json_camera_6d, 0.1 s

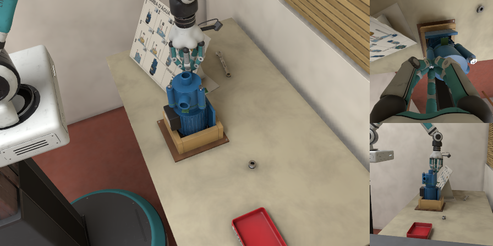R 12 -183 1030, 7 67 74, -63 61 -49, 10, tips 0 -13 147, 12 -4 147, 8 10 146, -8 11 147, -13 -4 147. Base. Camera 973, -8 -62 -78
{"arm": {"position": [0.012, -0.183, 1.030], "rotation": [0.777, 0.427, -0.463, -0.626, 0.607, -0.490], "gripper": 0.010, "thumb": [0.000, -0.013, 0.147], "index": [0.012, -0.004, 0.147], "middle": [0.008, 0.010, 0.146], "ring": [-0.008, 0.011, 0.147], "little": [-0.013, -0.004, 0.147]}, "base": [0.000, 0.000, 0.000]}

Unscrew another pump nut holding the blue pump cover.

{"arm": {"position": [0.012, -0.181, 1.031], "rotation": [0.947, 0.188, -0.260, -0.313, 0.715, -0.625], "gripper": 0.009, "thumb": [0.000, -0.012, 0.146], "index": [0.012, -0.004, 0.147], "middle": [0.008, 0.010, 0.146], "ring": [-0.007, 0.011, 0.146], "little": [-0.012, -0.003, 0.146]}, "base": [0.000, 0.000, 0.000]}
